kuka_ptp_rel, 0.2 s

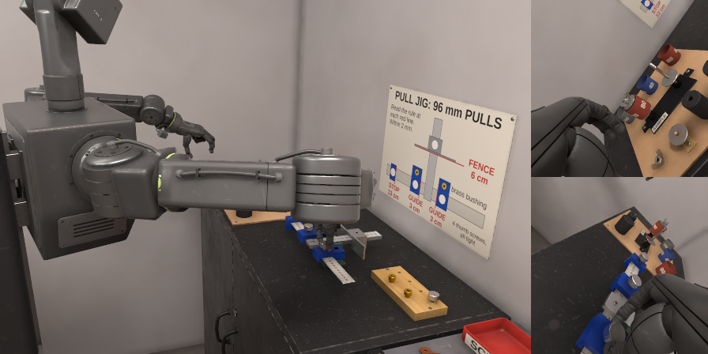R joints 99 54 -115 96 121 -41 -48, 527 -185 81, 3 0 -100, 30 95 1, 8, tips 8 24 105, 14 52 106, 6 37 59, -8 34 53, -17 33 48. L joints 99 90 -104 118 61 -37 18, 513 379 161, 32 12 -94, -90 36 -26, 53, tips 12 -6 104, 20 -72 105, 5 -72 106, -8 -34 56, -18 -33 50. Torso joints 767. Base. Camera -132 -866 561, 55 77 -33, 81 -58 2

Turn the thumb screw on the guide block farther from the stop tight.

R: GRIP(0.0)
R: SET_thumb({thumb_x -1.2, thumb_y -8.2, thumb_z 1.9})
R: SET_index({index_x -0.3, index_y 7.8, index_z 2.0})
